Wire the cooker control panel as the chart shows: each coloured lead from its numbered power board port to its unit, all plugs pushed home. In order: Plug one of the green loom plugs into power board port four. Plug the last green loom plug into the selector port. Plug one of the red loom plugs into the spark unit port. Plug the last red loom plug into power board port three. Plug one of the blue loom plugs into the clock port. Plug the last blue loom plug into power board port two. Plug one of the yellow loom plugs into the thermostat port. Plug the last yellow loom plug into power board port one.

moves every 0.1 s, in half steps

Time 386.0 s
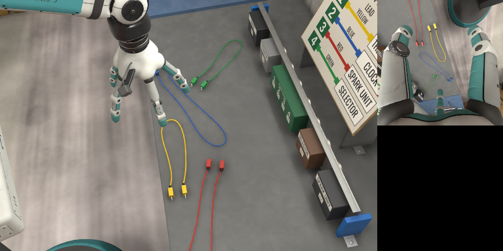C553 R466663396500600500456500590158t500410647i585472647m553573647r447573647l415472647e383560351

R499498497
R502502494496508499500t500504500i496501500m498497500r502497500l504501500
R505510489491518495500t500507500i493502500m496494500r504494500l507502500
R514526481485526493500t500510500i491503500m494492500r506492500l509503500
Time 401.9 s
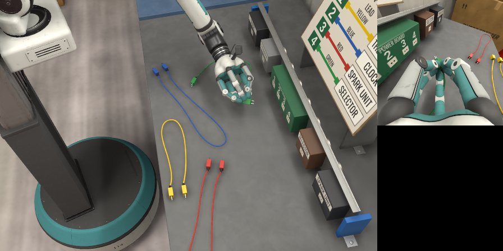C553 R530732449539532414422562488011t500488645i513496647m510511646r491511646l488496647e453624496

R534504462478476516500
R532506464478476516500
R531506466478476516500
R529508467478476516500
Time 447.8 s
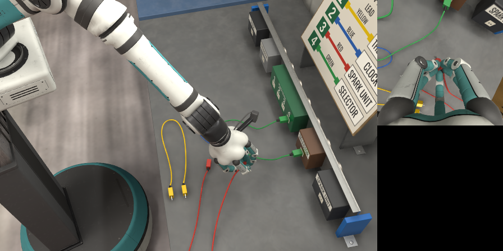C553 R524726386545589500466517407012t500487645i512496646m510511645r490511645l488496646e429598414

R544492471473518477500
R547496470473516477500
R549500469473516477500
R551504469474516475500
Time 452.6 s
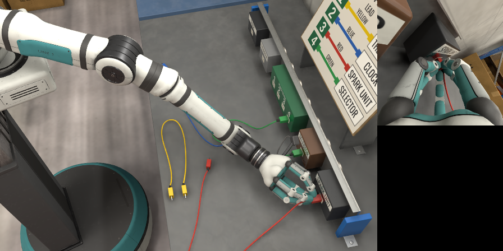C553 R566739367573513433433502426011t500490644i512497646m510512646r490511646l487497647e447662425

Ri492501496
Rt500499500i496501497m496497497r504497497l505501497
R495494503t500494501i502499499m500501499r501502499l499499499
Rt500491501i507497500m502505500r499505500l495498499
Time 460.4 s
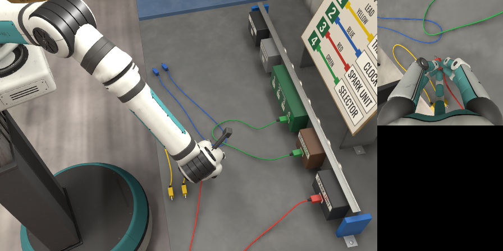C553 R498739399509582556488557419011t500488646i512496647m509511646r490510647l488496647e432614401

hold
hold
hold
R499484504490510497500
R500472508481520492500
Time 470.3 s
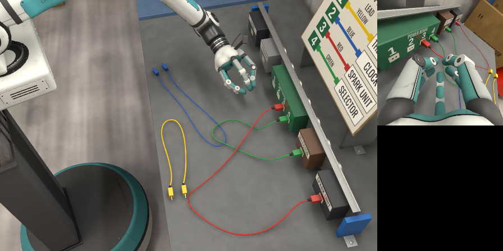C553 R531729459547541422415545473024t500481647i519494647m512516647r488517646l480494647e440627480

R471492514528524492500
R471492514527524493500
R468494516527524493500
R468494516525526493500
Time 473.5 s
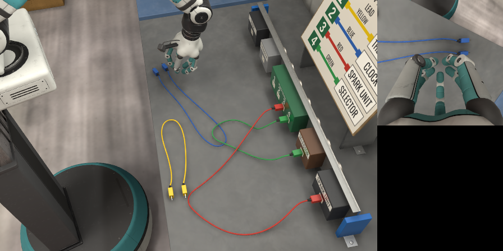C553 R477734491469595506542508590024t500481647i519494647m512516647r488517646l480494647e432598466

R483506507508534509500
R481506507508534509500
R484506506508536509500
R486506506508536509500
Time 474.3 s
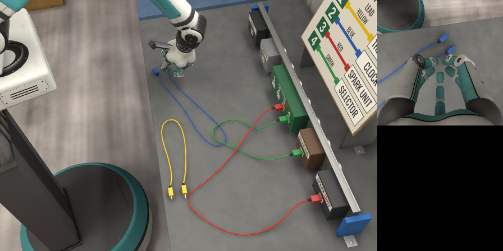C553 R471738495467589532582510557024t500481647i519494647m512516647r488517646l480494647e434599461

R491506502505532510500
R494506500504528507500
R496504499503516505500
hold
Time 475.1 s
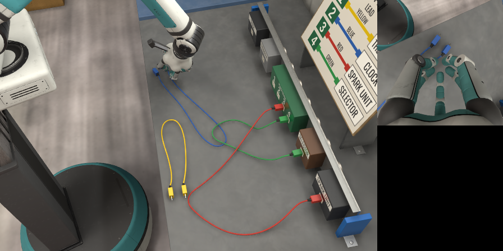C553 R470739496469585543592515536024t500481647i519494647m512516647r488517646l480494647e435600459

R498502499501516504500
R496502499501512502500
R496500499501508502500
hold
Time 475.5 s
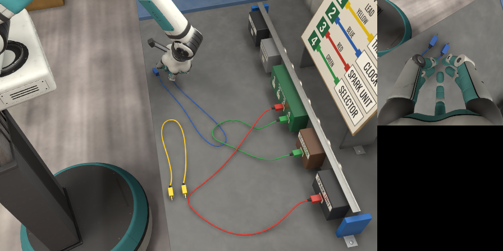C553 R470740496471584546594517529024t500481647i519494647m512516647r488517646l480494647e436600458

hold
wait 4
R482504526
R467512548502498499500
R468522545
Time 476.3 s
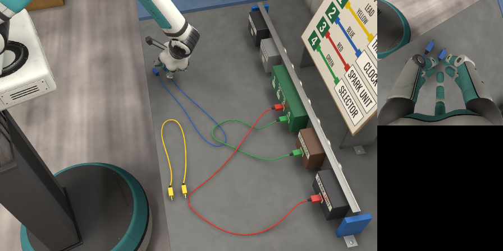C553 R466741502471584546594517530024t500481647i519494647m512516647r488517646l480494647e435600461

R479528527
R490528514
R494522505
R496514501
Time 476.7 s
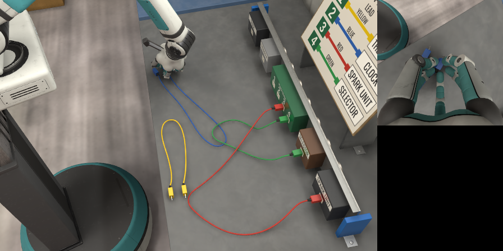C553 R464747506471584546594516530024t500481647i519494647m512516647r488517646l480494647e436604464

R498508499t500502500i498501500m499499500r501499500l503501500
R498506499t500506500i495502500m497496500r503496500l506502500
R499508498
R499508498t500506500i499500500m497496500r502496501l500501500
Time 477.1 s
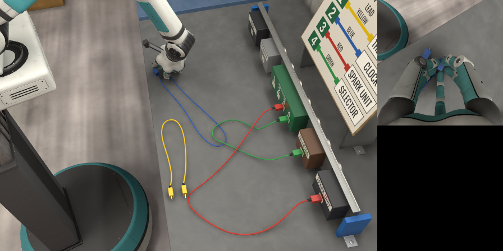C553 R463748506471584546594516530017t500485647i518494648m510514647r490515647l485494647e437605464

R498508499t500506499m497496500r499500500l499500499
Rt500501500m497496500
Rt500501499m496496500
Rt500505497i494502497m497496497r503495498l504502498
Rt500508496i490504495m495493494r505491496l508504496
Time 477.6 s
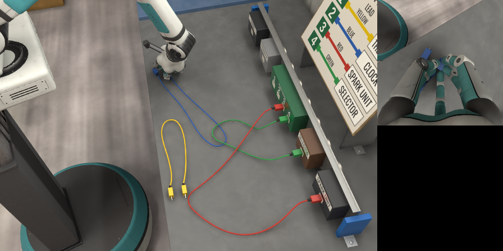C553 R464749506471583547594516530012t500487647i519493647m508511647r491513646l485494646e437606464

hold
R496502499
R496498499m496494496
R498486499t500508496i489503495m495493495r504492495l508503496
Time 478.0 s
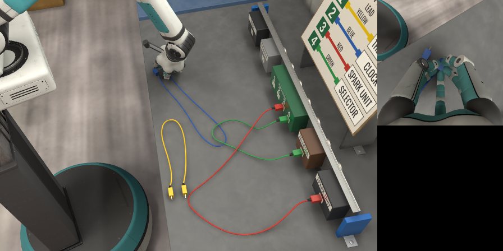C553 R463748506471583546594516530011t500487647i516495646m508511647r492513646l486495646e437605464

R498474499t500509496i489503495m494492495r505491495l509504496
R498464499t500509495m494491494r505490494l509504495
R496464499t500508496i494502497m495493495r504492496l507503496
R499470498
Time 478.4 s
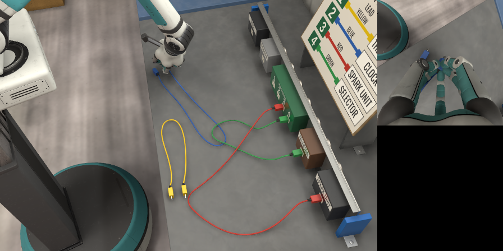C553 R463741506471584546594516530011t500488647i513496644m508511647r493513646l487495646e434600464

R499478498
R499486498
R498494499
hold
R501498498
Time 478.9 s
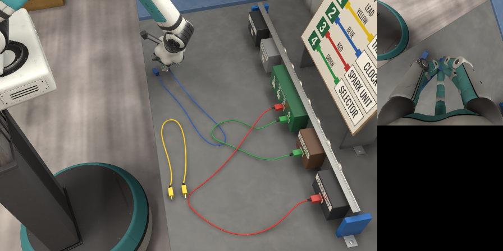C553 R463739506471584546594516530011t500488647i513496644m508511647r493513646l487495646e433598464

hold
hold
R501492498503510509500
R502486499509518517500
R506486500512522522500
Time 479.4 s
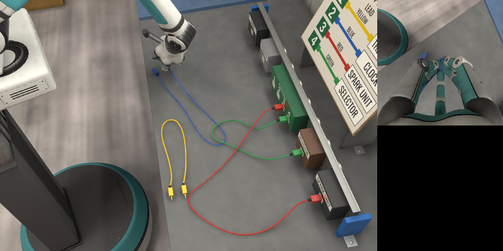C553 R464738506469580551595522524011t500488647i513496644m508511647r493513646l487495646e434599462

R512486502512524522500
R518486503512526522500
R519488506512524524500
R523490507512524524500
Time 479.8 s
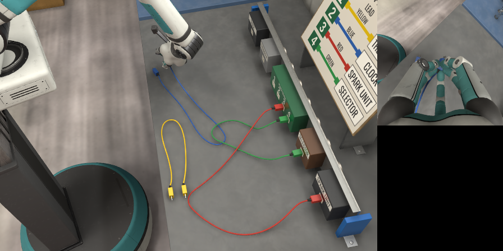C553 R467735508466570563592537509011t500488647i513496644m508511647r493513646l487495646e437604458

R526490510512524522500
R530490511512526522500
R533492510512526522500
R534494512512524522500
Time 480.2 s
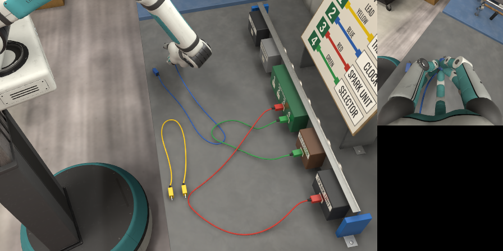C553 R474733511468558575585552496011t500488647i513496644m508511647r493513646l487495646e441610455

R538494513512524522500t500509495i494502497m494491494r505490494l509504495
R540496514512526522500t500508496i495501498m495492495r505491495l507504496
R542496515512526522500t500509495i494502497m494491494r505490494l509504495
R543498517512524522500t500510494i493502496m493490493r506489493l510504494
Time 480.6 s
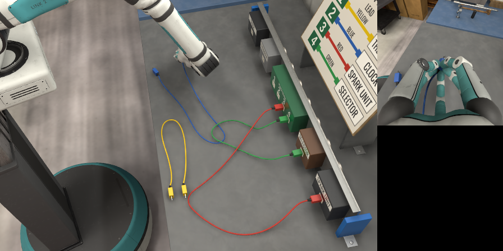C553 R483732514474546585573567486011t500488647i513496644m508511647r493513646l487495646e444618454

R543498517512524522500i492502496
R543498517512526522500
R545500518512526522500
R547500518512526522500
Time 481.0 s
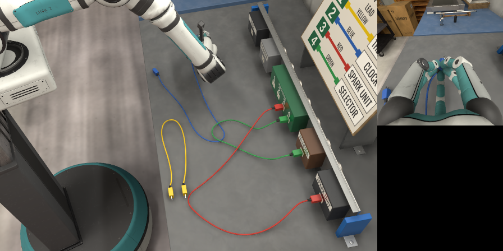C553 R494732519483534592557580481011t500488647i513496644m508511647r493513646l487495646e447626454

R547502518512526522500
R546502520512526522500
R544502520512526522500
R545502518512524522500
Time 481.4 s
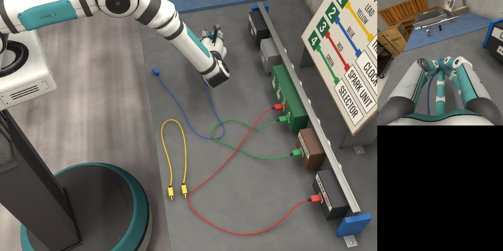C553 R505732523496524597538590479011t500488647i513496644m508511647r493513646l487495646e448634455

R545504518512524522500
R543506517510526522500
R543506517510526522500
R541506516512526522500
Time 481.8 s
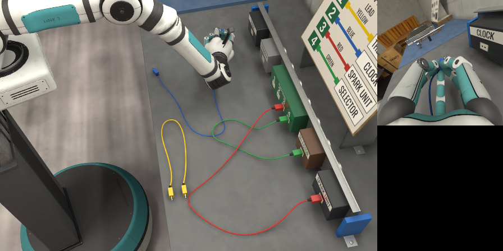C553 R515733527510516598518597482011t500488647i513496644m508511647r493513646l487495646e449641457

R537506515512526524500
R536506513510526522500
R534508512510526522500
R532510512512526522500
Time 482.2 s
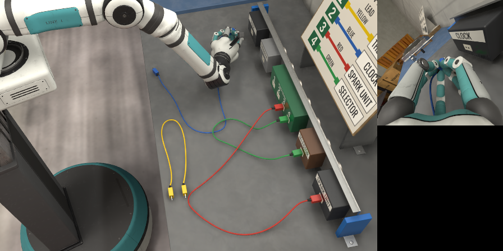C553 R524735530526511596497599489011t500488647i513496644m508511647r493513646l487495646e448646459

R528508511512526522500
R524510509510526522500
R521508508510524522500
R515506505509520519500t500507496i496501498m495493495r504492496l507503496
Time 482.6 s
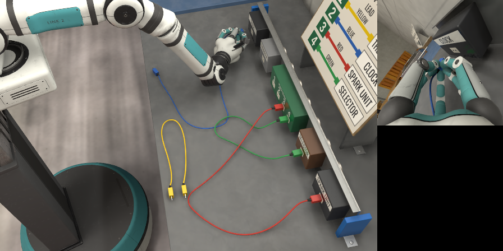C553 R531738533542509590479598500011t500488647i513496644m508511647r493513646l487495645e448648463

R510504503506516514500
R506504502505514510500
R504504501506510508500
R502502501503506505500
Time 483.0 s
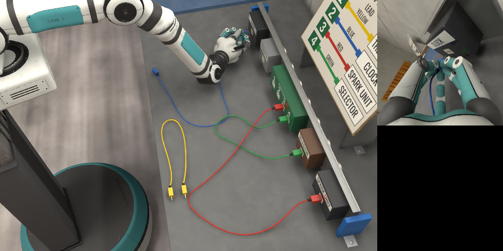C553 R533739533550509586471595507011t500487647i513496644m508511647r493513646l487495646e447648465

R500498500501504502500
hold
hold
hold
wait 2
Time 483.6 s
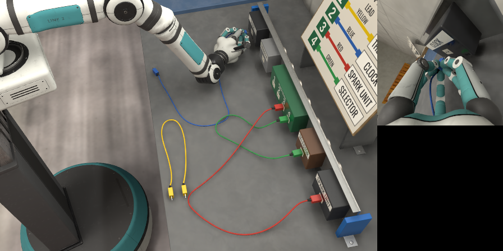C553 R533739533551509585470595508011t500487647i513496644m508511647r493513646l487495646e447648466

R505496497495502503500
R511494497493504504500
R511494499495502503500
R506500500
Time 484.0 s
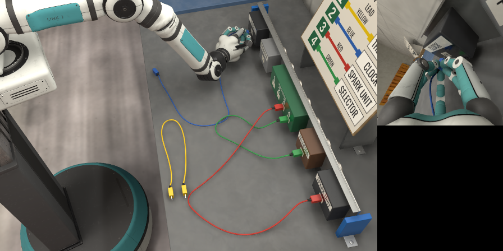C553 R535739533552513584468595505011t500487647i513496644m508511647r493513646l487495646e447646466

R506498500
R506498500
R506498500
R511498499t500508496i495502498m495491495r505491495l508504496
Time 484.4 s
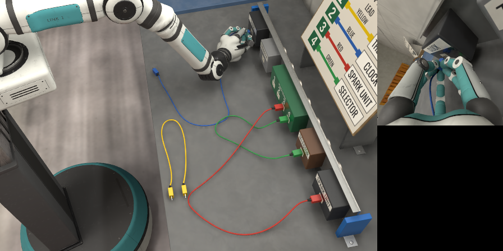C553 R536739534552514584468594505011t500488647i512496644m507511646r492513646l487494646e447647466

R515498498t500509495i494502497m494490494r506490494l510504495
R519498499t500510495i493502496m493489493r507488493l511505494
R520498498t500506497i497501499m496492496r504492496l507503497
R521498498
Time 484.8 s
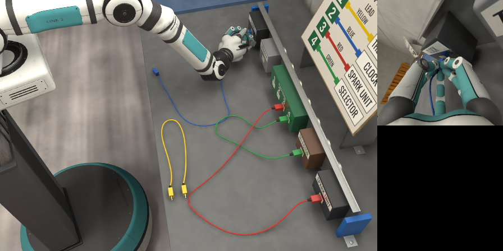C553 R538739534551513585468594505011t500489647i512497644m506512647r492513647l486495646e447649465

Ri498500499
R511498497
R509496498
R504496499
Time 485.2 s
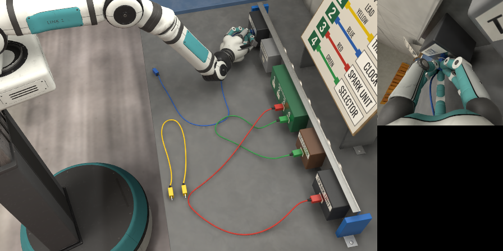C553 R539739534551513585468595505012t500489647i511497644m507512647r492514647l486495646e447650465

Rt500507496i497501498m495491494r505490494l509503495
Rt500508495i495501497m494490493r506489493l510504494
Rt500509495i494502497m493489492r506488493l511504494
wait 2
R501496498t500506497i498500499m496492495r504492495l507503496
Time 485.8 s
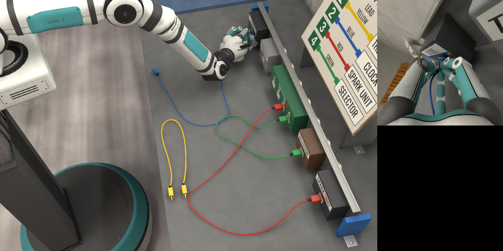C553 R539739534551513585468595505011t500489647i511497644m507512647r493514647l486495646e447649465

R496496499
Rt500507497i497500499m495491495r504491495l508503496
Rt500507496i496501498m495491494r504490495l508503496
R497494497t500504497i499500499m497494496r502493496l505502497
